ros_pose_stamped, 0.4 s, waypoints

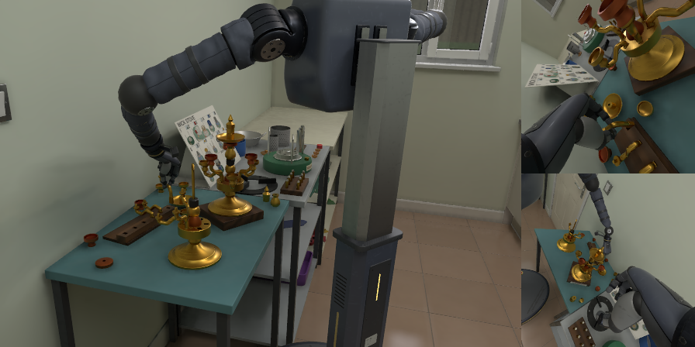R 373 -177 489, 0 0 -100, 28 96 0, 25, tips 15 19 124, 15 74 125, 6 44 74, -10 40 66, -21 40 59. L 511 314 121, 15 12 -98, -42 91 5, 0, tips 15 -37 124, 16 -59 125, 6 -45 63, -10 -43 56, -22 -41 51. Base. Camera -824 814 656, 79 -52 -33, -54 -84 3
right_pose: {position: {x: 0.3733, y: -0.1768, z: 0.4887}, orientation: {x: -0.142, y: -0.990, z: 0.000, w: 0.001}}
right_gripper: {position: 0.0246}
right_thumb: {thumb_x: 0.0154, thumb_y: 0.0193, thumb_z: 0.1240}
right_index: {index_x: 0.0148, index_y: 0.0740, index_z: 0.1253}
right_middle: {middle_x: 0.0064, middle_y: 0.0437, middle_z: 0.0740}
right_ring: {ring_x: -0.0102, ring_y: 0.0400, ring_z: 0.0662}
right_little: {little_x: -0.0212, little_y: 0.0395, little_z: 0.0594}
left_pose: {position: {x: 0.5111, y: 0.3138, z: 0.1215}, orientation: {x: -0.211, y: 0.973, z: 0.045, w: 0.085}}
left_gripper: {position: 0.0000}
left_thumb: {thumb_x: 0.0150, thumb_y: -0.0370, thumb_z: 0.1241}
left_index: {index_x: 0.0158, index_y: -0.0587, index_z: 0.1249}
left_middle: {middle_x: 0.0065, middle_y: -0.0450, middle_z: 0.0627}
left_ring: {ring_x: -0.0104, ring_y: -0.0428, ring_z: 0.0557}
left_little: {little_x: -0.0217, little_y: -0.0414, little_z: 0.0509}
base: {forward: 0.0000, left: 0.0000, turn_left: 0.000}

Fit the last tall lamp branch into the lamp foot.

right_pose: {position: {x: 0.3730, y: -0.1766, z: 0.4889}, orientation: {x: -0.143, y: -0.990, z: 0.000, w: 0.001}}
right_gripper: {position: 0.0242}
right_thumb: {thumb_x: 0.0153, thumb_y: 0.0192, thumb_z: 0.1240}
right_index: {index_x: 0.0147, index_y: 0.0739, index_z: 0.1253}
right_middle: {middle_x: 0.0064, middle_y: 0.0434, middle_z: 0.0734}
right_ring: {ring_x: -0.0102, ring_y: 0.0401, ring_z: 0.0659}
right_little: {little_x: -0.0209, little_y: 0.0395, little_z: 0.0596}
left_pose: {position: {x: 0.4360, y: 0.3017, z: 0.1494}, orientation: {x: 0.011, y: 0.995, z: 0.023, w: 0.095}}
left_thumb: {thumb_x: 0.0162, thumb_y: -0.0505, thumb_z: 0.1192}
left_index: {index_x: 0.0179, index_y: -0.0464, index_z: 0.1207}
left_middle: {middle_x: 0.0064, middle_y: -0.0450, middle_z: 0.0627}
left_ring: {ring_x: -0.0106, ring_y: -0.0431, ring_z: 0.0555}
left_little: {little_x: -0.0212, little_y: -0.0414, little_z: 0.0508}
